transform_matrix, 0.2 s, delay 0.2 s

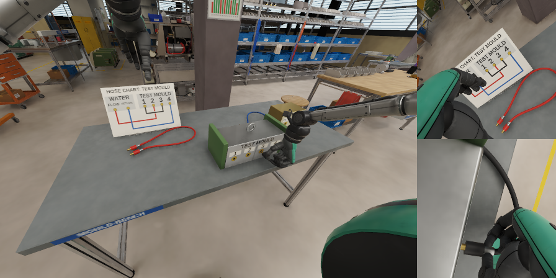R 430 -425 881, 23 67 -71, -31 -64 -70, 1, tips 14 35 106, 19 56 108, 6 46 63, -10 43 55, -22 42 51. L 612 -20 1210, 0 0 -100, -100 0 0, 96, tips 15 12 123, 21 -106 124, 4 -106 125, -13 -107 122, -28 -104 102. Base. Camera 136 -31 1313, 73 -29 -62, -34 -94 4
right matrix: 0.924 -0.306 0.231 0.430 -0.379 -0.643 0.665 -0.425 -0.055 -0.702 -0.710 0.881; gripper: 0.001; thumb: 0.014 0.035 0.106; index: 0.019 0.056 0.108; middle: 0.006 0.046 0.063; ring: -0.010 0.043 0.055; little: -0.022 0.042 0.051
left matrix: 0.000 -1.000 0.000 0.612 -1.000 0.000 0.000 -0.020 0.000 0.000 -1.000 1.210; gripper: 0.096; thumb: 0.015 0.012 0.123; index: 0.021 -0.106 0.124; middle: 0.004 -0.106 0.125; ring: -0.013 -0.107 0.122; little: -0.028 -0.104 0.102
base: 0.000 0.000 0.000

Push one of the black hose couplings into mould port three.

right matrix: 0.924 -0.307 0.230 0.428 -0.379 -0.643 0.666 -0.425 -0.056 -0.702 -0.710 0.882; gripper: 0.000; thumb: 0.020 0.053 0.095; index: 0.022 0.039 0.097; ring: -0.010 0.044 0.055; little: -0.021 0.041 0.052
left matrix: 0.000 -1.000 -0.001 0.613 -1.000 0.000 0.001 -0.020 -0.001 0.001 -1.000 1.209
